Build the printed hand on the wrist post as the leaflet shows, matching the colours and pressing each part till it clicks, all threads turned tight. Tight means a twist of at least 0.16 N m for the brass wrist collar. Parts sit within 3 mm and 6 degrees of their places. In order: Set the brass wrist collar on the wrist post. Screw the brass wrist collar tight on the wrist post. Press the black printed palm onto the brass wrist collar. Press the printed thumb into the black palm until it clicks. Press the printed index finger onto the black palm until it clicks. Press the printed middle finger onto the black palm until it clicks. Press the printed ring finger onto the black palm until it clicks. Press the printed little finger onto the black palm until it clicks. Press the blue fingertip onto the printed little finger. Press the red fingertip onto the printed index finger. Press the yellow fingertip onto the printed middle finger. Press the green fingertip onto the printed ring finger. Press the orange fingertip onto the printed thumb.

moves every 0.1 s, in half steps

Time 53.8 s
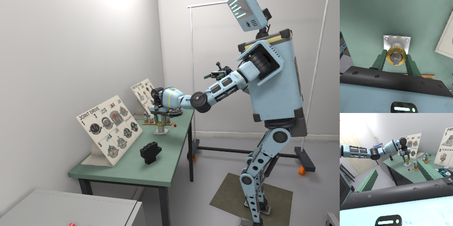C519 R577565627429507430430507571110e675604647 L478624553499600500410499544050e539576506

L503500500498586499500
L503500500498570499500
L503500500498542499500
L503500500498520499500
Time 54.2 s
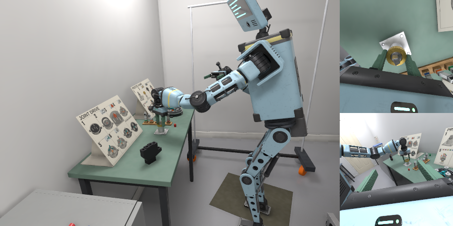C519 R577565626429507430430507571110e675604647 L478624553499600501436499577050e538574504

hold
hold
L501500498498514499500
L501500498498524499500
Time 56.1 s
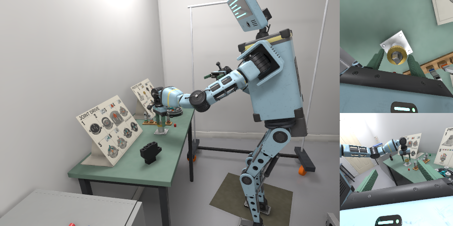C519 R577565627429507430430507571110e675604647 L478622553500600500446500584065e537573503

L495448466493496508500
L493458435487494512487
L489476403480492517500
L485486381476490524500
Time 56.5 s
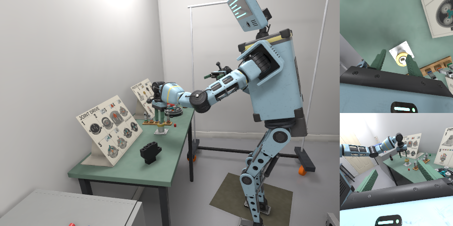C519 R577565627429507430430507571110e675604647 L476613540491599490443502582052e536571492

L484492369473488527500
L484490369473490527500
L486490371475490526500
L486488371476490527500
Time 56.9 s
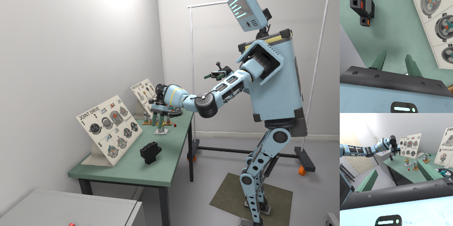C519 R577565627429507430430507571110e675604647 L473611511472591470436505576052e541570472

L486486371477490530500
L486486373477490530500
L486488373477492530500
L487488378478492528500
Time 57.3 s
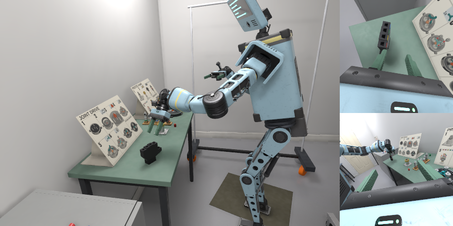C519 R577565627429507430430507571110e675604647 L470608483456576453429503571052e548563454

L490488401482494524500
L492490430487496518500
L498496463492498509500
hold
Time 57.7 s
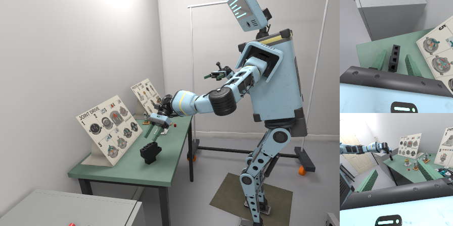C519 R577565626429507430430507571110e675604647 L469606467448564444427500568052e552558446

L498500499
hold
L500500500
hold
hold
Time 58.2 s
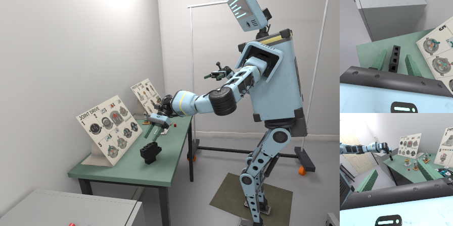C519 R577565626429507430430507571110e675604647 L468606467448564444427500568052e552558446

L492520493
L485538487500502500500
L485544490
L490540494
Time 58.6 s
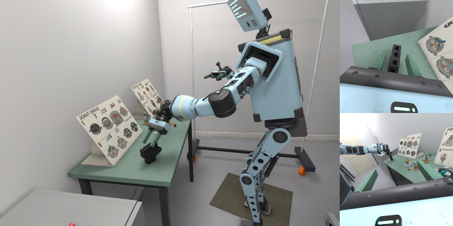C519 R577565626429507430430507571110e675604647 L466614465448564444427500568052e552561447

L497538497
L500536500
L500532500
L500524500
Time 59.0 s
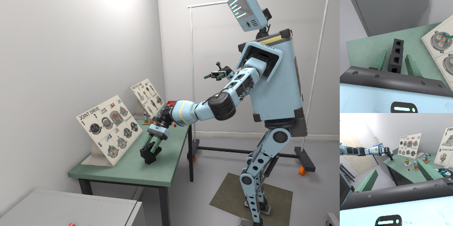C519 R577565627429507430430507571110e675604647 L465621465448564444427500568052e552564449

L500512500
hold
L500500500
L500500500500502500460
L500500500500502500460
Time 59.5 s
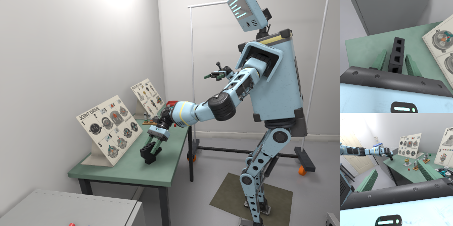C519 R577565627429507430430507571110e675604647 L465622465447564444427500569045e552565449

L500500500500500500460
L500500500500500500469
hold
hold
L502478507512494505500
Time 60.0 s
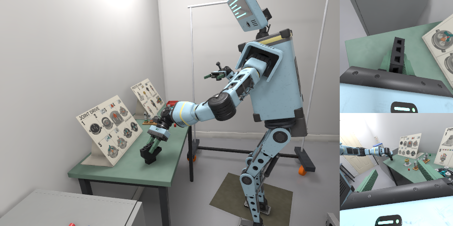C519 R577565626429507430430507571110e675604647 L465622465447564444428500569027e552565449

L505456518523484510500
L511456533545470515500
L516470549564456521500
L518474558572446521500
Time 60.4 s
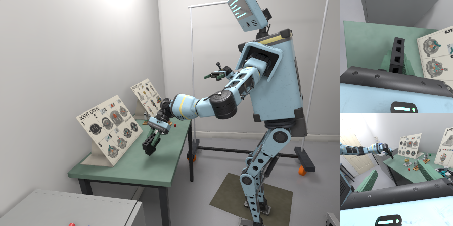C519 R577565627429507430430507571110e675604647 L468614472450575456417472547027e553562446

L518474561572442518500
L520472560572438512500
L520472560571436507500
L518472561567432500500e498522517
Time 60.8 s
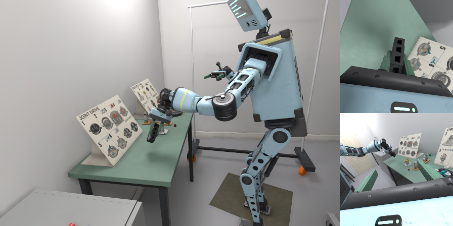C519 R577565626429507430430507571110e675604647 L472608485457588480413454484027e555565447

L520474560563430494500e495530527
L521472561559428488500e491536537
L523476562555426479500
L523476562552426474500
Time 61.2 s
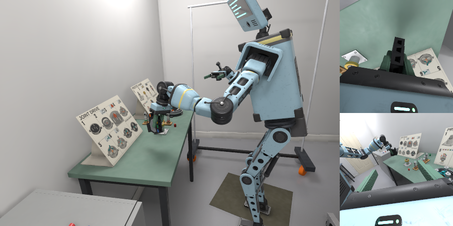C519 R577565626429507430430507571110e675604647 L477602498472596502436483425027e553572455

L521480564551426472500e486524543
L523484565548424470500e489506522
L523484565547424467500e493506518
L523488565546426463500e498510514
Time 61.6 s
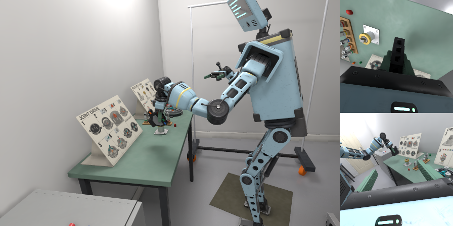C519 R577565626429507430430507571110e675604647 L482598512486595527488525404027e550576462

L520490568545428460500e503520521
L522492569541428456500
L525496569538430448500e504530535
L524498566533434441500e501520530
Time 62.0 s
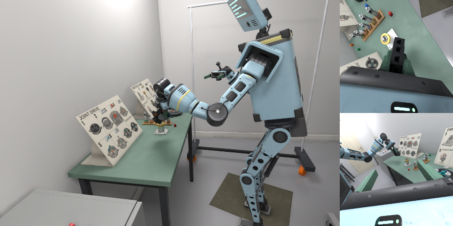C519 R577565627429507430430507571110e675604647 L487596527497586551549546426027e551581468

L524496566531438434500e500522540
L524494566526442430500
L523494565522448429500
L519494554516460439500e501518535
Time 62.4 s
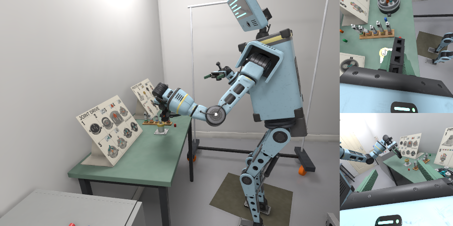C519 R577565626429507430430507571110e675604647 L492595541512571570592519465027e551587478

L514496536510472455500e501504508
L507498517505484476500e500498494
L502498504
hold
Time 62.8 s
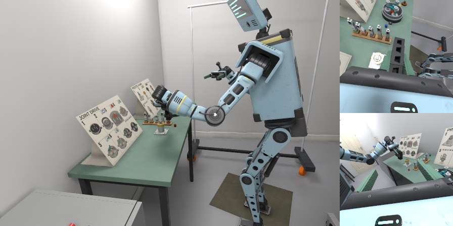C519 R577565626429507430430507571110e675604647 L494595546517564575598500478027e551587479

hold
hold
L474502515
L450506530
